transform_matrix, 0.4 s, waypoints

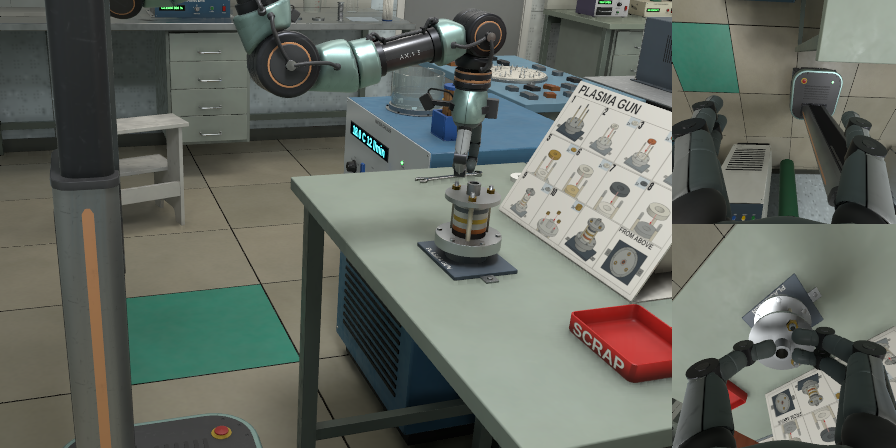R 494 -278 153, 0 0 -100, 55 83 0, 15, tips 0 -17 129, 12 16 131, -12 15 131. L 276 291 224, 0 0 -100, 0 -100 0, 126, tips 0 75 145, 12 -74 147, -12 -74 147. Base. Camera -104 -1403 554, 30 88 -37, 95 -30 4
right matrix: -0.834 0.551 -0.001 0.494 0.551 0.834 0.002 -0.278 0.002 0.001 -1.000 0.153; gripper: 0.015; thumb: 0.000 -0.017 0.129; index: 0.012 0.016 0.131; middle: -0.012 0.015 0.131
left matrix: 1.000 -0.002 -0.005 0.276 -0.002 -1.000 -0.002 0.291 -0.005 0.002 -1.000 0.224; gripper: 0.126; thumb: 0.000 0.075 0.145; index: 0.012 -0.074 0.147; middle: -0.012 -0.074 0.147
base: 0.000 0.000 0.000

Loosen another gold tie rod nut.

right matrix: -0.180 0.984 -0.002 0.494 0.984 0.180 0.002 -0.303 0.002 -0.002 -1.000 0.153; index: 0.012 0.015 0.131
left matrix: 1.000 -0.002 -0.005 0.276 -0.002 -1.000 -0.001 0.291 -0.005 0.001 -1.000 0.224
